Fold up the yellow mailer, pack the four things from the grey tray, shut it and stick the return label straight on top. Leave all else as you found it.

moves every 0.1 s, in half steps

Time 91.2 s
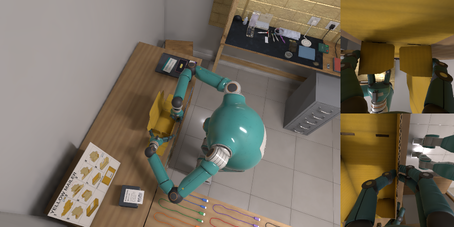C562 R527865431506600499597494476000t500492646i512507645m488505646e549806502 L498865406528552581405500532126t500580642i512419642m488407635e522839295

Lt500493503i500505503m500505503
Lt500493503i500506503m500505503
Lt500492503i500509504m500507503
Lt500492504i500511505m500507503
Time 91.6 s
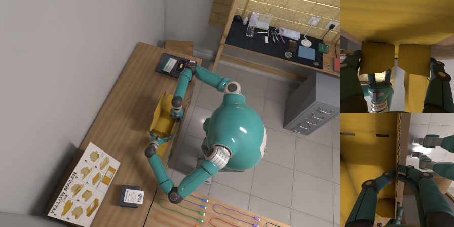C562 R526865432506600499597494476000t500491646i512507645m488505646e549806502 L498865406528552581405500532126t500575644i512421643m488413638e522839295

Lt500492504i500512505m500506503
Rt500512495i500486493m500490496 Lm500504502
Lt500491503i500513505m500504502
Rt500509496i500489495m500493497 Lt500490504m500504502
Rt500503499i500496499m500497499 Li500515506m500504502
Rt500499500i500501500m500501500 Lt500490504
Rt500498500i500502500m500502500 Lt500488504i500516506m500504502
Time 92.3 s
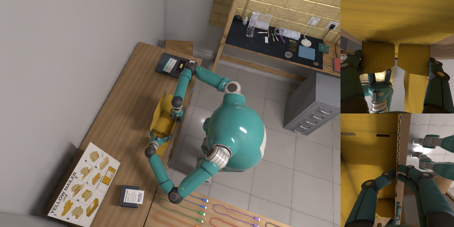C562 R526865432506600499597494476000t500490646i512508646m488506647e549806502 L498865406528552581405500532126t500575645i512422644m488421642e522839295

Rt500497500i500503500m500503500
Rt500496500i500504500m500504500
Rt500488500i500513501m500513500
Rt500486500i500515501m500516500
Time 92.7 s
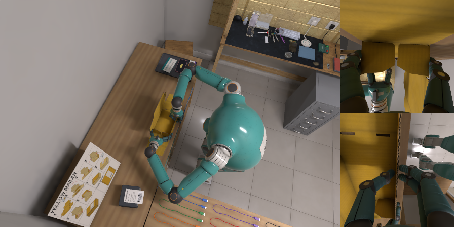C562 R526865432506600499597494476011t500484646i512513646m488511647e549806502 L498865406528552581405500532126t500574645i512422644m488421642e522839295

Rt500489499i500511500 Li500517506m500505502
Ri500506500m500508500
hold
hold
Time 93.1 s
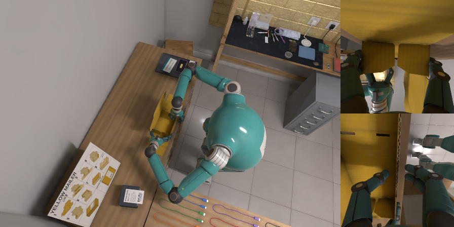C562 R526865432506600499597494476033t500474645i512524646m488524647e549806502 L498865406528551581405500532126t500574645i512422644m488421642e522839295

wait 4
Lt500489503m500505502
hold
R500494500497500501500
R502460508490500505500 Lt500491503i500514505
R506428520479502508500 Lt500493503i500512505m500503502
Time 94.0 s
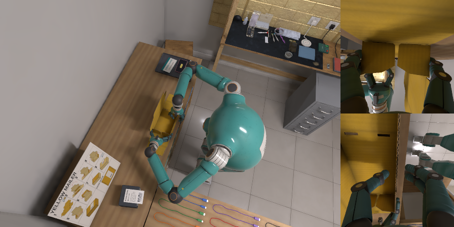C562 R527859432503600494597495476034t500474645i512525646m488525647e551805504 L498865406528551581405500533126t500575645i512422644m488422642e522839295

R521436546467504512500e585476591 Lt500494503i500511505m500502502
R537464570455506515500 Lt500495502m500502501
R547484583450506516500 Lt500490503i500515505m500505502
R550492586449504518500 Lt500489504m500507503
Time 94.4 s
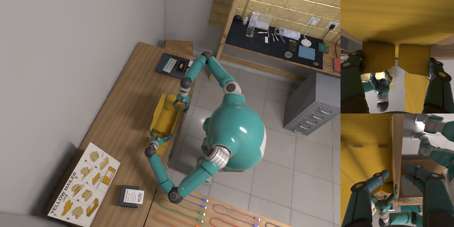C562 R535852446492592462596497473034t500474645i512525646m488525647e577803526 L498865406528552581405500533126t500575645i512422645m488422643e522839295

R551498584449504518500 Lt500488505i500517506m500508504
R549502580452506517500 Lt500488505
R543508567460506515500
R537516554467504512500
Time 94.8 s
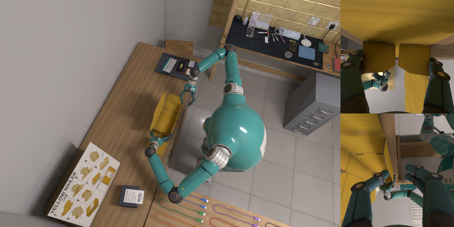C562 R544852459481575437595499470034t500474645i512525646m488525647e617793535 L498865406528551581405500532126t500576645i512423645m488422644e522839295

R535520546469502511500
R524520529479500508500
R514516508489500503500e519514500
R507512500494500501500e518540504
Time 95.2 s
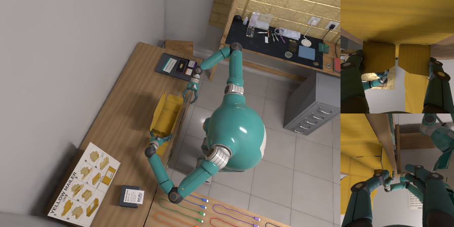C562 R549855465476563426595499469034t500474645i512525646m488525647e626787533 L498865406528551581405500532126t500576645i512423645m488422643e522839295

R510510504496502502500e527538503
R508510505496502502500e521524501
R508512503e512516500
R506510501497500501500e507512500 Li500515505
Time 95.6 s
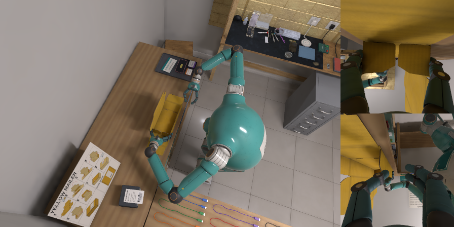C562 R551858466474560424595500468034t500474645i512525646m488525647e631793534 L498865406528551581405500532126t500576645i512423645m488422644e522839295

R509512501496500500500e512520500
R507512500e513526501
R507514500497500501500e512528500
R506512501496500502500e513526499
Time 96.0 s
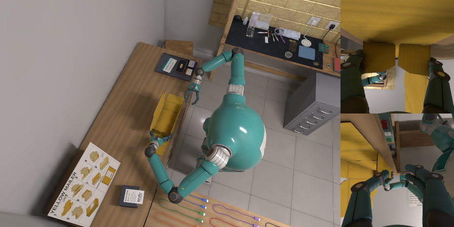C562 R552860466474558423595500468034t500474645i512525646m488525647e633798534 L498865406528551581405500532126t500576645i512423645m488422644e522839295

R508512503e515524498
R509512501497502501500e515524498
R504508500
Lt500487504m500508503
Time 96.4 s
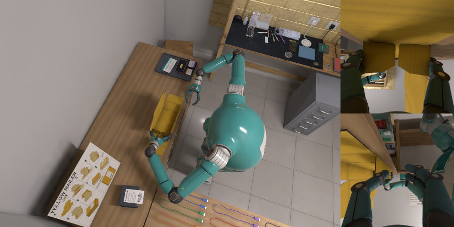C562 R554862466473556422594500467034t500474645i512525646m488525647e636802533 L498865406528551581405500532126t500576645i512423645m488422644e522839295

hold
R500500500
hold
R496518483e496538500 L500504500
R490538463e489578498 L500506500
R468534468e476590497 L500508500
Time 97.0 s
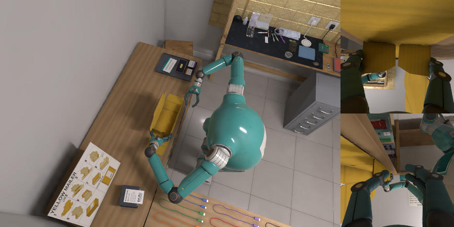C562 R553866462473556422594499467034t500474645i512525646m488525647e635810533 L498865406528551581405500533126t500576644i512423645m488423644e522839295

R445518494e462572497
R436508505500500500500e447552498
R438500501e447538498
R447496486e450530497 Lt500489504i500512504m500506502
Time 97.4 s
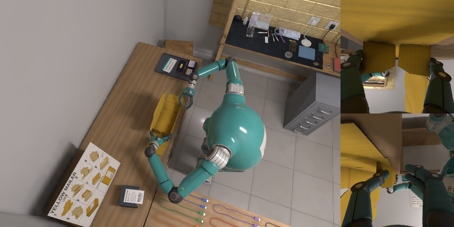C562 R541868461473556422595500468034t500474645i512525646m488525647e625823533 L498865406528551581405500533126t500576644i512423645m488423644e522839295

R458494469e453524496 Lt500490504i500510504m500504502
R468492457t500500501e455520496 L500506500t500491504m500502501
R474492451e459518493 Lt500492504m500502501
R482494453e465514495 Lt500488504i500513504m500505502
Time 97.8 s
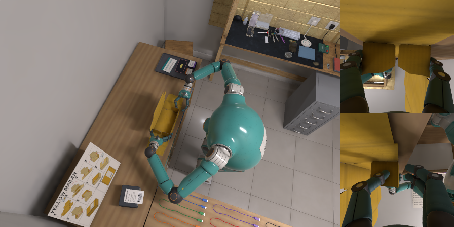C562 R533867453473557422595500467033t500475645i512525646m488525647e616828532 L498865406528551581405500532126t500577645i512422645m488422643e522839295

R488494462 Lt500486505i500514505m500507503
R493498477498500499500t500499500 Li500515506m500509504
Lt500486505
Rt500499500
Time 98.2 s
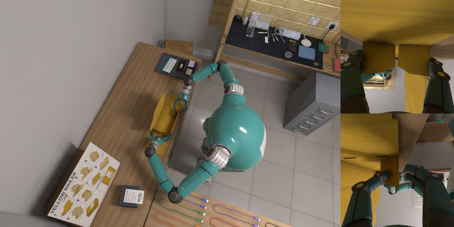C562 R532866448473556422594499467034t500474646i512525646m488525647e612830531 L498865406528551581405500533126t500576645i512422645m488422644e522839295

hold
Ri500498500m500497500
R499500497t500501500i500495500m500495500
R500500496m500495500
R501500494i500495500m500495500
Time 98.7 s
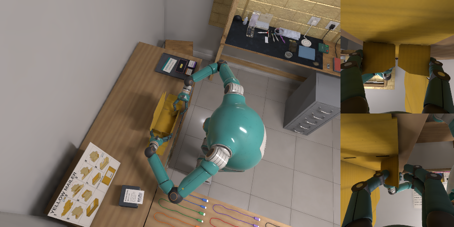C562 R532866447473556422594499467030t500474646i512521646m488521647e612830531 L498865406528551581405500533126t500576645i512422645m488422644e522839295

Ri500495500m500495500
R500500496i500495500m500495500
R501500494i500495500m500495500
Ri500495500m500495500
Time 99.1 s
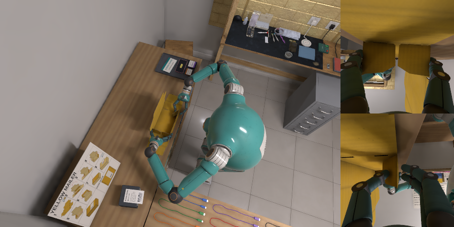C562 R532866446473556422594499467024t500474646i512516646m488516647e612830531 L498865406528551581405500533126t500576645i512422645m488422644e522839295

R502500497i500495500m500495500
Ri500495500m500495500
Ri500495500m500495500
Ri500495500m500495500 Li500514505m500510504
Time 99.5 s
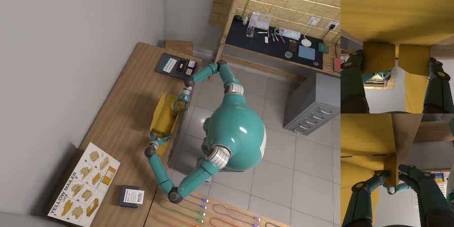C562 R532866446473556422594499467019t500474646i512510647m488510647e612830531 L498865406528551581405500533126t500576645i512422645m488422644e522839295

Ri500495500m500495500
Rt500502499i500499499m500499499
Rt500512497i500494497m500493497
Rt500522492i500487493m500487493
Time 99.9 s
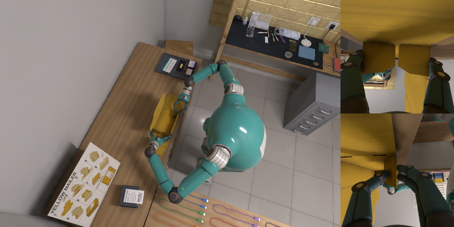C562 R532866446473556422594499467013t500476645i512506646m488506646e612830531 L498865406528551581405500533126t500576645i512422645m488422644e522839295

hold
Rt500515493i500487493m500487493
Rt500512495
Rt500514494i500486493m500485493
Ri500486494m500486493
Rt500515494
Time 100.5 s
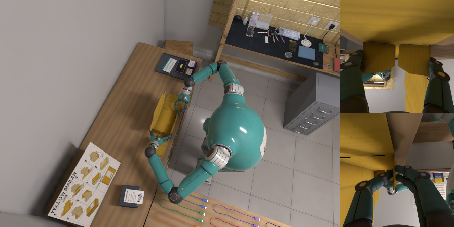C562 R533866446473556422595499467000t500484643i512501644m488501644e612830531 L498865406527551581405500532126t500576645i512423645m488423644e522839295

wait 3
R497500501
R496500500
hold
Rt500518491i500484491m500484491
Rt500521490i500482490m500482490
Rt500524487i500480488m500480488
Rt500515493i500488493m500488493
Rt500502499i500498499m500498499
Rt500499500i500501500m500501500
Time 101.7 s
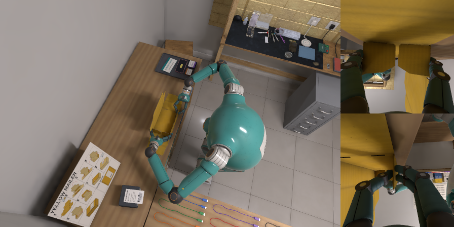C562 R532866446473556422595499467001t500484643i512502645m488501645e611830531 L498865406527551581405500532126t500576645i512423645m488423644e522839295

Rt500497500i500502500m500502500
Rt500497500i500503500m500503500 Lt500486505i500513504m500511504
Rt500493500i500509500m500509500
Rt500486502i500522501m500523501
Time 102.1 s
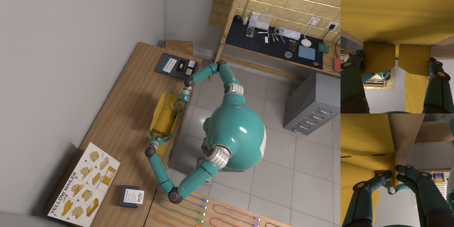C562 R532866446473556422594499467010t500479644i512506645m488506645e611830531 L498865406527551581405500532126t500576645i512423645m488423644e522839295

Rt500484501i500521501
Rt500486501i500513501m500513501
Rt500490501
hold
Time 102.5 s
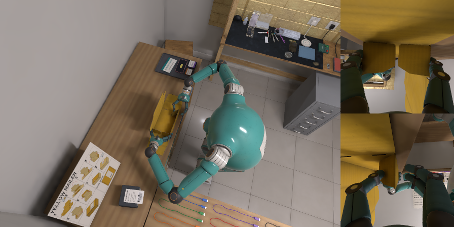C562 R532866446473556422594499467044t500463645i512525646m488524646e611830531 L498865406527551581405500532126t500576645i512423645m488423644e522839295

Rt500498501
Rt500501500
Rt500503500
Rt500504500
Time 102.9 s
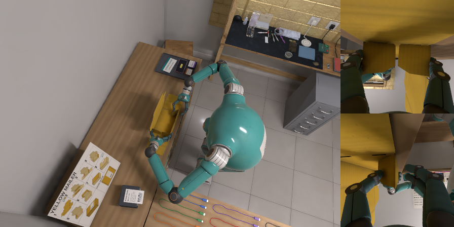C562 R532866446473556422595499467047t500461646i512525646m488525646e611830531 L498865406527551581405500532126t500576645i512423645m488423644e522839295

Rt500505500
Rt500505500
Rt500505500
Rt500504499
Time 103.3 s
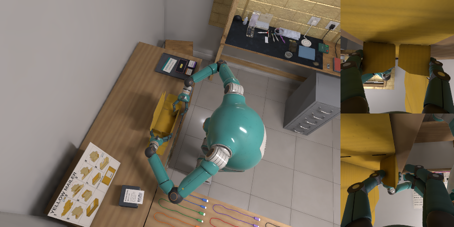C562 R532866446473556422595499467043t500465646i512525646m488525646e611830531 L498865406527551581405500532126t500576645i512423645m488423644e522839295

Rt500504499
hold
hold
hold
hold
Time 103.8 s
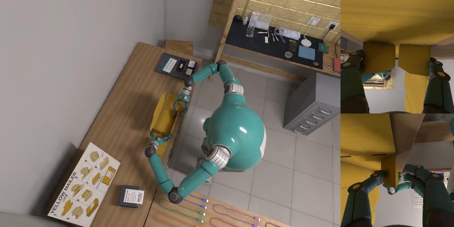C562 R532866446473556422595499467040t500467645i512525646m488525646e611830531 L498865406528551581405500532126t500576645i512423645m488423644e522839295

hold
Rt500501500
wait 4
Rt500501500
Rt500500501
Rt500500501
Rt500500499
Rt500500499
hold
hold
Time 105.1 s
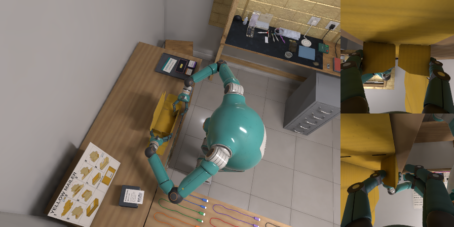C562 R532866446473556422595499467041t500466646i512525646m488525646e611830531 L498865406528551581405500532126t500576645i512423645m488423644e522839295

hold
hold
hold
hold
hold
Rt500500501
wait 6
Rt500501499
R501500513
R507498542500498500500
R507496568
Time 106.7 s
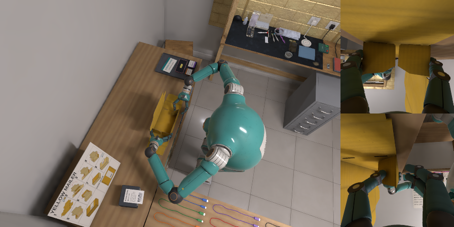C562 R533866450474556422595499468040t500467645i512525646m488525646e614829531 L498865406528551581405500532126t500576645i512423645m488423644e522839295

R501496581e532474508
R491496586t500502500e522478507
R475496593500504500500t500504500e510488504
R457496591500508500500t500506500e494498501
